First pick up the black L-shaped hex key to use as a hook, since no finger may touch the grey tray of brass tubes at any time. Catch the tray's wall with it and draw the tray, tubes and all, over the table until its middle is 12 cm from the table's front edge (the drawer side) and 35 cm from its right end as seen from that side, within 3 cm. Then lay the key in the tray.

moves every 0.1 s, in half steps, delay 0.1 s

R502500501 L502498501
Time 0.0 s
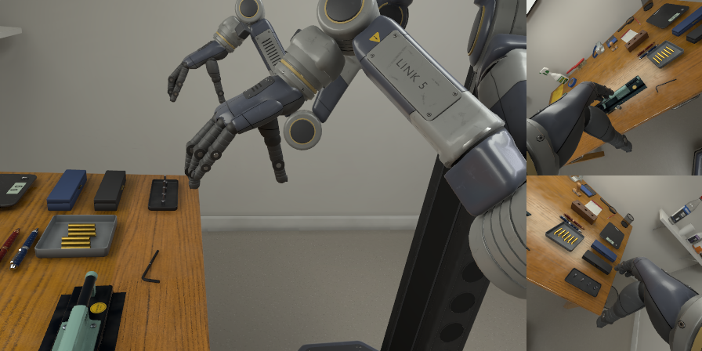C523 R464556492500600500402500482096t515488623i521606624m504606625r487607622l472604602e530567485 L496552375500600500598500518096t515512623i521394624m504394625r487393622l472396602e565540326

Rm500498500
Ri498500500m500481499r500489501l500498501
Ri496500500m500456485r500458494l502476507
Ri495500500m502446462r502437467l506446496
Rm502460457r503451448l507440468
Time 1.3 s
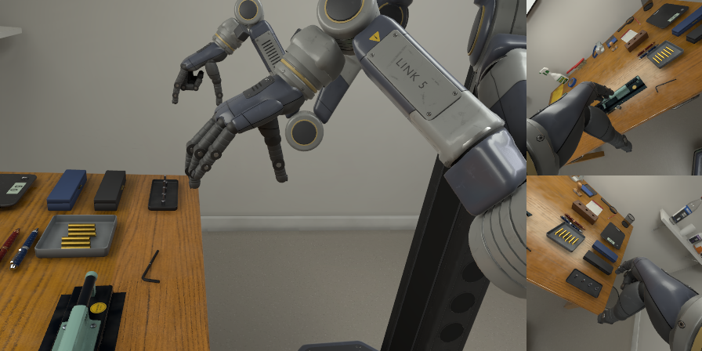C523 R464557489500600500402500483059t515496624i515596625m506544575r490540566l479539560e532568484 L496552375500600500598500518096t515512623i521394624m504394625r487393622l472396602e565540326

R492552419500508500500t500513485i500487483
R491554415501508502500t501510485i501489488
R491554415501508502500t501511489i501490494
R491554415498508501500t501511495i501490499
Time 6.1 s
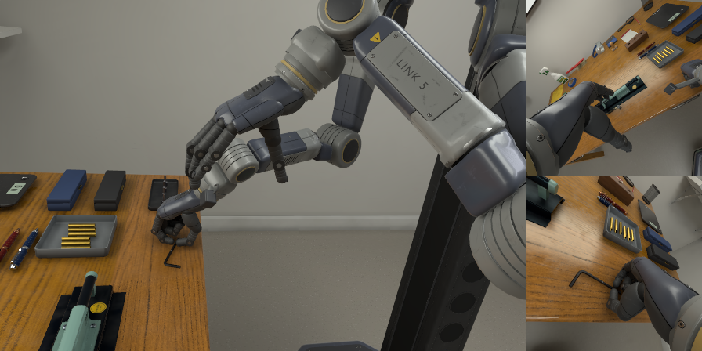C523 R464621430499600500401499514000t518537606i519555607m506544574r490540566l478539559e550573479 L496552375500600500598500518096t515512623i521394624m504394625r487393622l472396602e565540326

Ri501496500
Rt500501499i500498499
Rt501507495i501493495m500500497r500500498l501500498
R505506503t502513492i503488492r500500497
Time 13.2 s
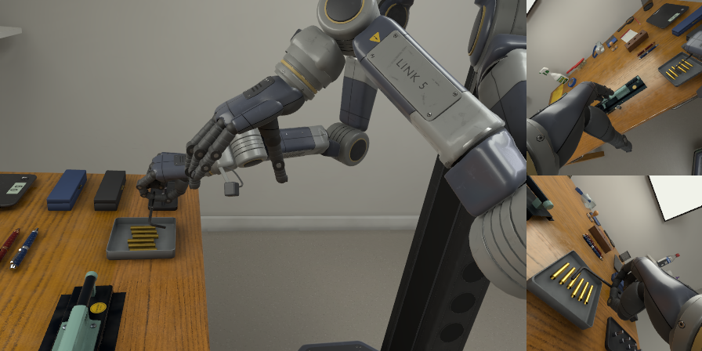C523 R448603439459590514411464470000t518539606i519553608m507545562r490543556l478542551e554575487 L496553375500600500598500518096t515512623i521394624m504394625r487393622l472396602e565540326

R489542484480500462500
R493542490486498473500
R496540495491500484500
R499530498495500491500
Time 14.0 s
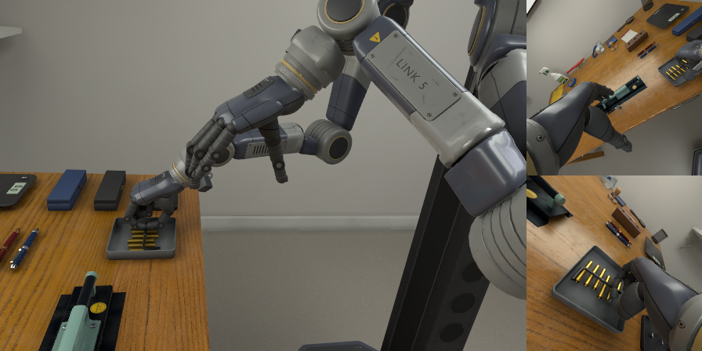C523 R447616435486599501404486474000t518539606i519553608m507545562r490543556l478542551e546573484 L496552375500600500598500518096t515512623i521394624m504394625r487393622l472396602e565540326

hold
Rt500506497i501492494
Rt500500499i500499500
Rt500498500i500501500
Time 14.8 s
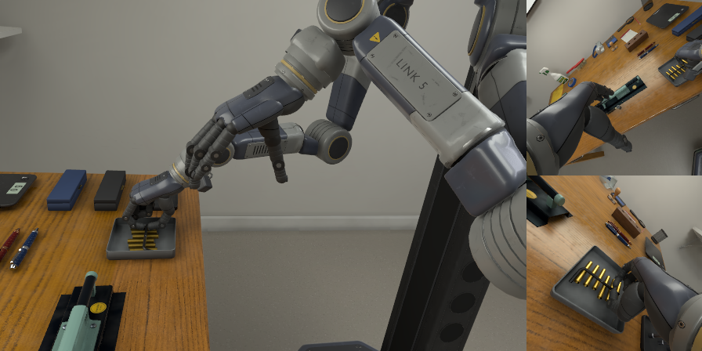C523 R446617435485599501404486474003t518534607i519558608m507544563r490543556l478541551e546573484 L496552375500600500598500518096t515512623i521394624m504394625r487393622l472396602e565540326

Rm500498507r500499505l500499503
Rm500500506r500499503l501499505
Rm499500505r500501504l500500503
R502492501t500499500l500500503
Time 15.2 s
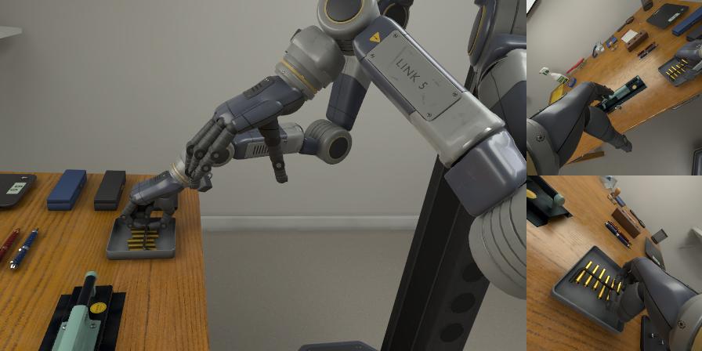C523 R446617435485599501404486474005t518533606i518561608m507543571r490541561l478540556e546573484 L496552375500600500598500518096t515512623i521394624m504394625r487393622l472396602e565540326

R502480501m500500502r500500503
R506464505m500501501r500500502l501500501
R510448512l501500501
R520438525498500501500t499492501i499508500r500499501
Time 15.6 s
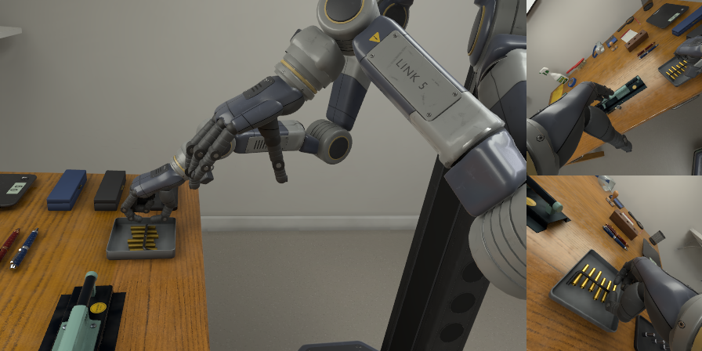C523 R447611436485599501404486474006t518532606i518562608m506543573r490541565l478540558e546573484 L496553375500600500598500518096t515512623i521394624m504394625r487393622l472396602e565540326

R532434545498500499500t498484501i498517500m500500501r500499501l500499501
R545434560495500497500t497484508i497523512r500499501
R552436568t498482515i498525517
R546444563496500499500t499475515i499524512
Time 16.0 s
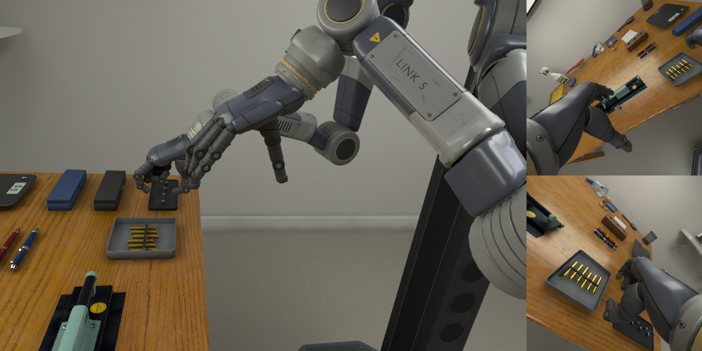C523 R455597446486599498404486474033t516516612i515583617m506544574r490540566l478539559e552574487 L496552375500600500598500518096t515512623i521394624m504394625r487393622l472396602e565540326

R535460546t500476508i501515504
R521476527t501483501i501508500
R510490512t500493499i500504499
R503498503t500497499
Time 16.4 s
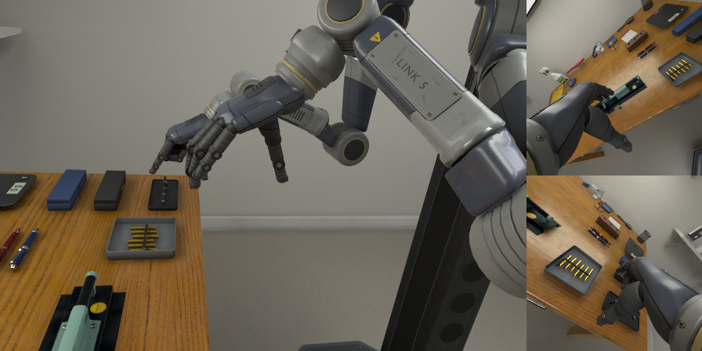C523 R461589454486599497404486475071t516489623i515605624m506544574r490540566l478539559e558575490 L496552375500600500598500518096t515512623i521394624m504394625r487393622l472396602e565540326

hold
Ri500501500
hold
hold
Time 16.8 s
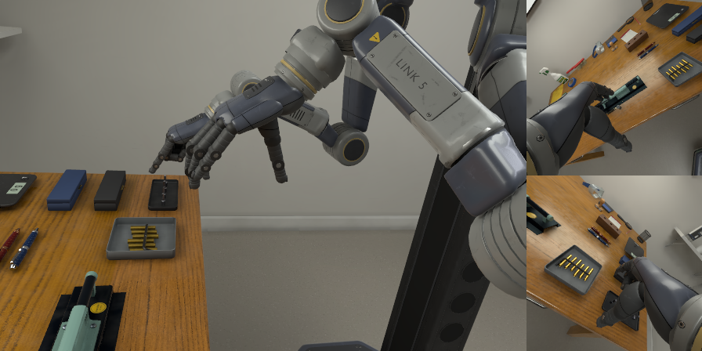C523 R461589454486599497404486475072t515488623i515605624m506544574r490540566l478539559e558575490 L496552375500600500598500518096t515512623i521394624m504394625r487393622l472396602e565540326

hold
hold
hold
hold
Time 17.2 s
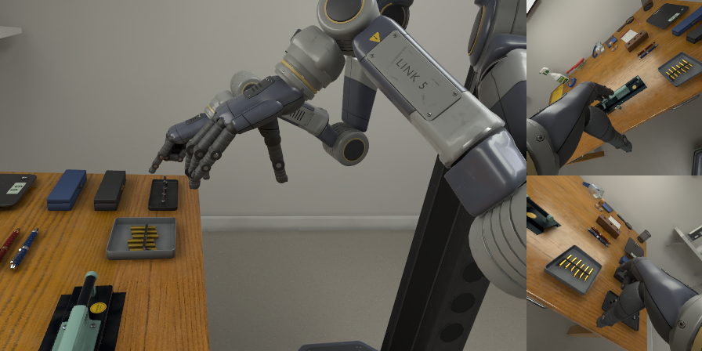C523 R461589454486599497404486475072t515488623i515606624m506544574r490540566l478539559e558575490 L496552375500600500598500518096t515512623i521394624m504394625r487393622l472396602e565540326

hold
hold
hold
hold
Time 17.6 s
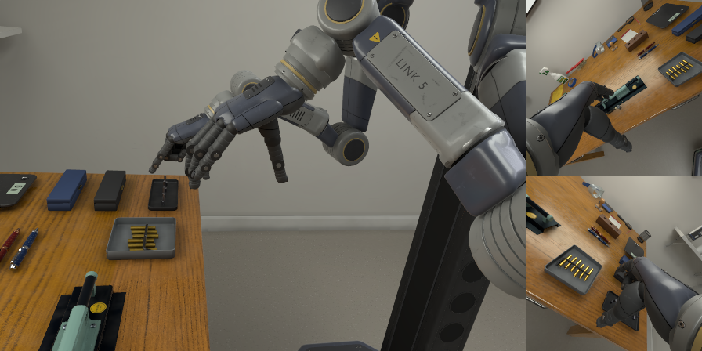C523 R461589454486599497404486475072t515488623i515606624m506544574r490540566l478539559e558575490 L496552375500600500598500518096t515512623i521394624m504394625r487393622l472396602e565540326

done
